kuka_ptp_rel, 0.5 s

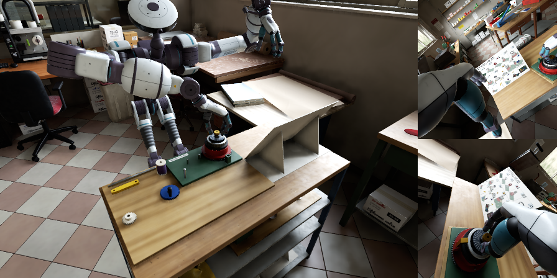R joints 143 32 -115 113 93 -35 15, 660 71 153, 3 0 -100, 42 91 2, 30, tips 22 33 153, 34 83 155, 9 84 155. L joints 124 95 -49 123 96 -95 30, 476 484 423, 0 0 -100, -100 0 0, 119, tips 21 14 152, 30 -130 154, 6 -130 154. Torso joints 399. Base. Camera 1467 -424 746, -72 41 -56, 49 87 0

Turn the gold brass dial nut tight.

R: PTP_REL {A1 -15.55, A2 -0.81, A3 18.19, A4 -11.34, A5 21.41, A6 -20.80, A7 -50.50}
R: GRIP(30.1)
L: PTP_REL {A1 -0.09, A2 0.21, A3 -0.15, A4 0.00, A5 0.03, A6 0.25, A7 -0.15}
